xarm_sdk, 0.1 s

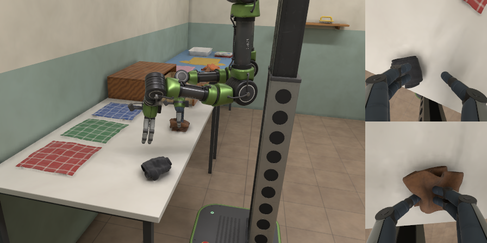R 354 -73 36, 2 -16 -99, 16 -97 16, 22, tips 0 -19 144, 12 21 145, -12 20 145. L 396 333 136, 13 5 -99, 36 -93 0, 59, tips 0 39 146, 12 -38 147, -12 -38 146. Base. Camera 30 1386 642, 19 -91 -37, -98 -22 3
right.set_servo_cartesian([353.5, -72.6, 36.4, 170.9, 0.2, 9.2])
right.set_gripper_position(148)
right.move_thumb(0.0, -18.7, 143.7)
right.move_index(11.5, 20.5, 145.2)
right.move_middle(-11.5, 20.2, 145.2)
left.set_servo_cartesian([395.6, 332.5, 136.5, 180.0, -8.1, 21.3])
left.set_gripper_position(401)
left.move_thumb(0.0, 38.9, 145.7)
left.move_index(11.5, -37.8, 147.0)
left.move_middle(-11.5, -37.5, 146.5)
base.move(0.0, 0.0, 0.0)

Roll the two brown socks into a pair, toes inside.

right.set_servo_cartesian([353.5, -75.6, 35.9, 169.4, 0.0, 9.2])
right.set_gripper_position(0)
right.move_thumb(0.0, 8.3, 129.7)
right.move_index(11.5, -2.5, 137.2)
right.move_middle(-11.5, -2.8, 137.2)
left.set_servo_cartesian([395.6, 332.6, 136.5, 180.0, -8.1, 21.3])
left.move_thumb(0.0, 38.6, 145.7)
left.move_index(11.5, -38.2, 147.0)
left.move_middle(-11.5, -37.9, 146.5)
base.move(0.0, 0.2, 0.0)
